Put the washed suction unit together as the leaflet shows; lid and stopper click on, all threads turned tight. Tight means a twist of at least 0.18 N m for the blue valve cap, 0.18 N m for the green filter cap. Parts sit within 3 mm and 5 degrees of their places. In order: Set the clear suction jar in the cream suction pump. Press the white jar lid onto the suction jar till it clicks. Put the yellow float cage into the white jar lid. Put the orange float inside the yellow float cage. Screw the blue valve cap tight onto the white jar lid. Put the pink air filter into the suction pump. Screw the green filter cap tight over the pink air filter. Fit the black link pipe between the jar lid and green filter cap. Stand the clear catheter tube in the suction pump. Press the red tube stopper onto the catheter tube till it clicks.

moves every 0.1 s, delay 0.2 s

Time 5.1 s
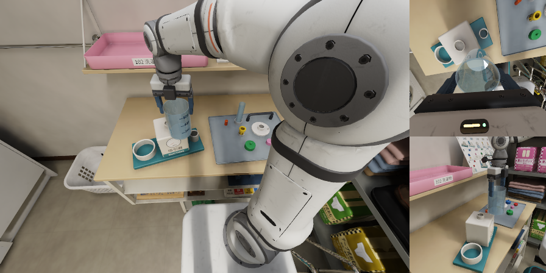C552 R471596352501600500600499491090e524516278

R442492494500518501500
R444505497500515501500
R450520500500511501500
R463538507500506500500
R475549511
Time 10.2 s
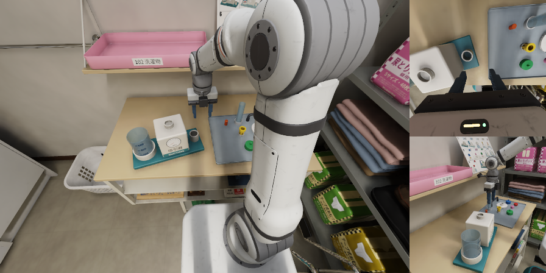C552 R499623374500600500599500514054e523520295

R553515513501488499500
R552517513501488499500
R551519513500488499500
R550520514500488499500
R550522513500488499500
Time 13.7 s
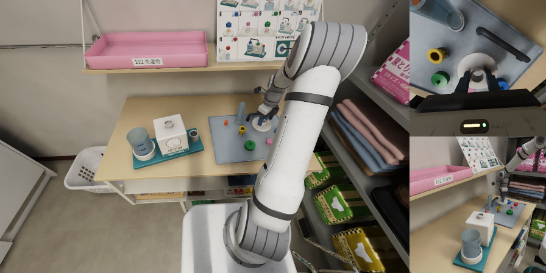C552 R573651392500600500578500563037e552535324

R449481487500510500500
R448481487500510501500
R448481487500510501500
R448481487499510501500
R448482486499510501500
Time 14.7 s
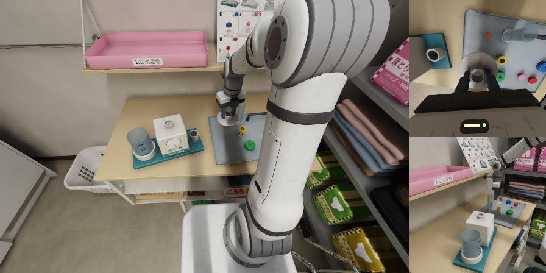C552 R522629380500600500595500531037e530521301

R448481487499510501500
R449481488499510501500
R449481488500510501500
R448482487500510501500
R448483487500510501500
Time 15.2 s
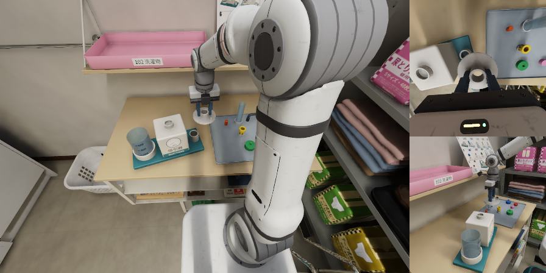C552 R496619373501600500599499513037e524519295

R448484487500510501500
R447488487500510501500
R446493487499511501500
R445500487499510500500
R446505487500510500500
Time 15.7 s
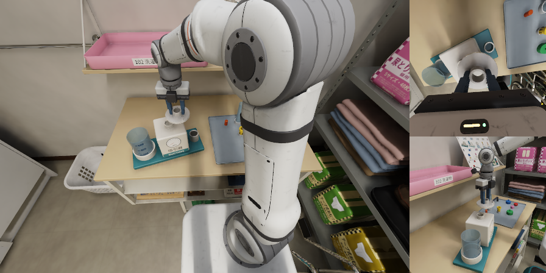C552 R468611367500600500600500495037e517520293

R447510486500510501500
R448514486500510501500
R448518487500510501500
R450519488500510501500
R463520491500507501500
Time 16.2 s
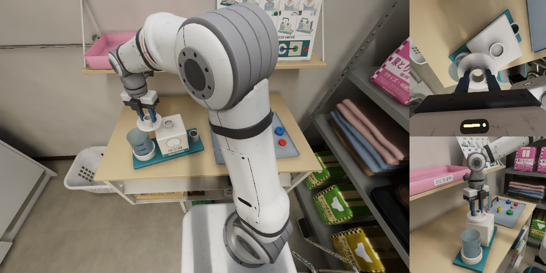C552 R440616360501600500597499477037e503524297

R478521495500504501500
R491514498
R497505499500501500500
hold
hold
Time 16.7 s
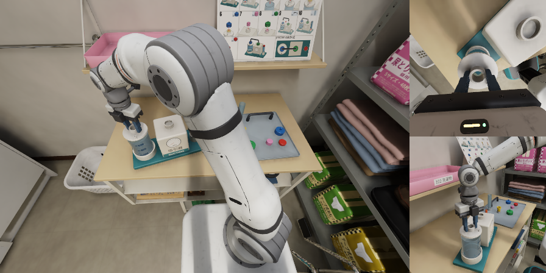C552 R427625357500600500595500468037e492530301

R501504501
R501508500
R500511500
R500511500
R500511500
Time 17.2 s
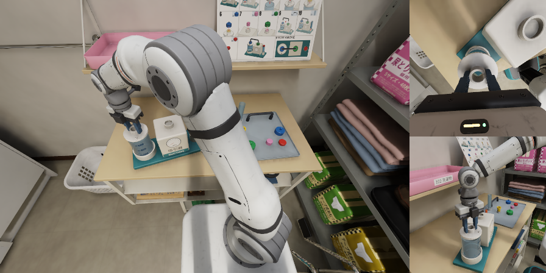C552 R427627357500600500594500467037e492531301

R500511500
R500511500
R500514500
hold
R501513500
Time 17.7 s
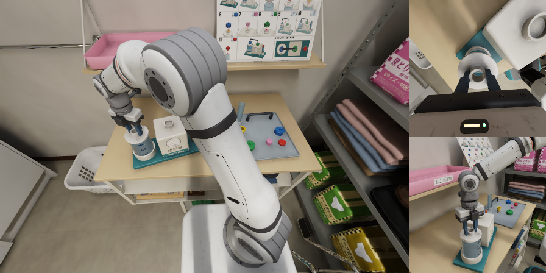C552 R426630357500600501594500467037e490532303

hold
hold
R501507500
R501501500499500500512
R501500500
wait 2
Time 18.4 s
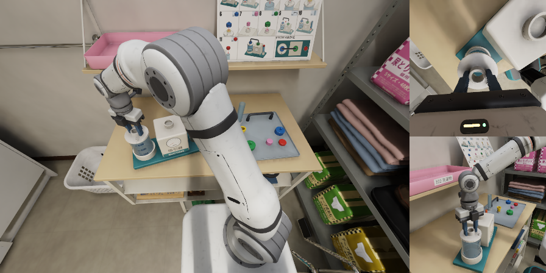C552 R427630357500600500594500467044e491531302

R500497500
R500484500
R504471500500499500504
R522473505
R541484510
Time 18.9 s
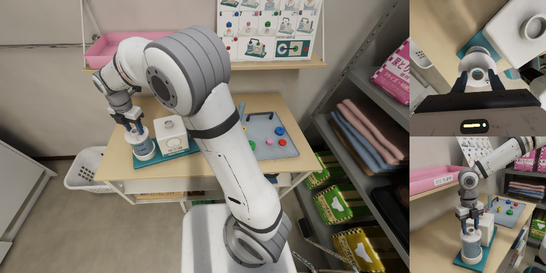C552 R427626357500600500594500467049e492531301

R553492513
R555494513
R555494514500499499500
R555495514
R555497514
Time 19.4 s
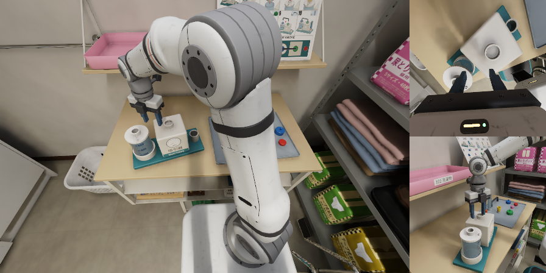C552 R449619362499600499595501468053e504524298

R555499513
R554502513501499500500
R554505514
R554509514500499499500
R554512514
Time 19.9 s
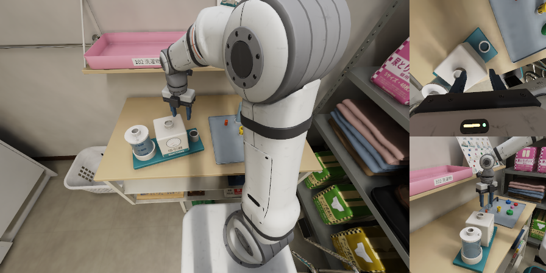C552 R478619369499600500595501470053e517520294

R553515513
R552518512
R550521513501499499500
R549524513
R549525512
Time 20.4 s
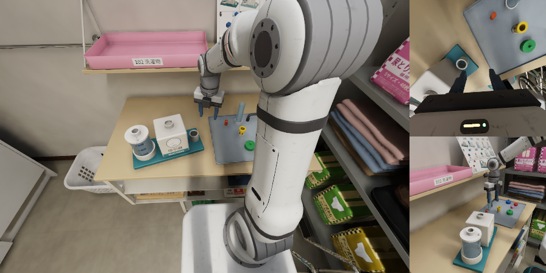C552 R505626375499600499595500470053e525520297

R549527512
R548527512500499499500
R548527512
R548526512
R546527511
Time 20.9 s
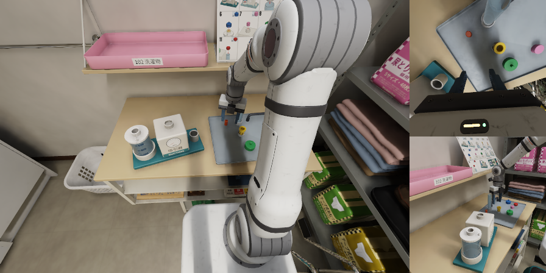C552 R531640381500600500596500472053e531523306

R534527509
R521525505
R509515502
hold
R499500500
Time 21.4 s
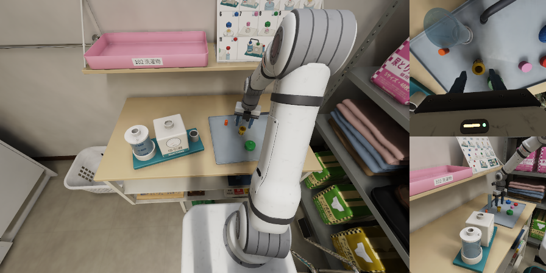C552 R548653385500600500596500472053e539529318

hold
R500500500500499500500
R500500500
R500503500
R500508501
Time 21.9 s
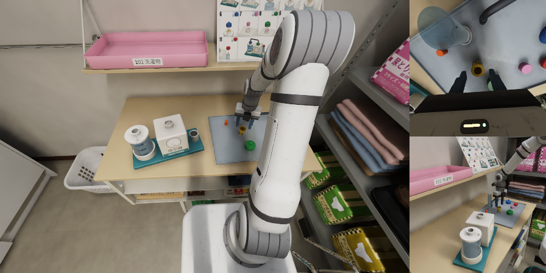C552 R548653385500600500596500473053e540530319

R500512500500500500492
R500513500
R500510500
R500505500
hold
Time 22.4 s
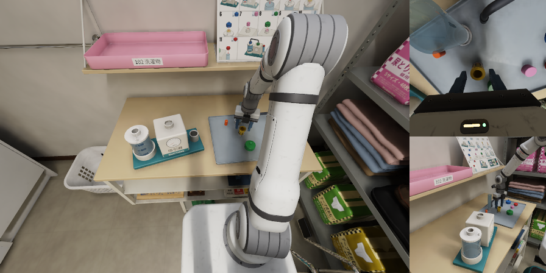C552 R548658385500600500596500473053e540532321

hold
R500499500500500500486
R500500500
hold
hold
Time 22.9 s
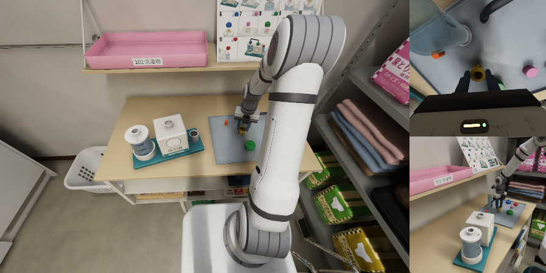C552 R548659385500600500596500473035e540532322

R500491500
R500476500
R491464497
R476462493
R462464490
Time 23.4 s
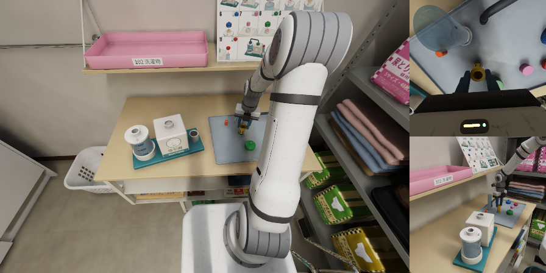C552 R548653385500600500596500473035e540530320

R455467489
R453468488
R452469488
R452469488
R452469488500499501500
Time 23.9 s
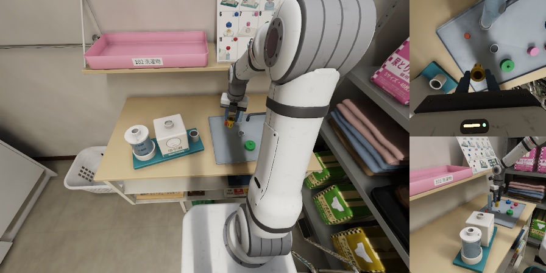C552 R528635381501600500596499473035e532523306

R452469488
R451471488
R449474488
R448477488
R447480487
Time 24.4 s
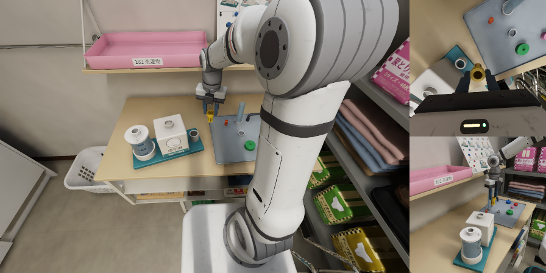C552 R502619375501600500596499474035e526519295

R446482487499499501500
R446486487
R445490486
R444493486
R444496486
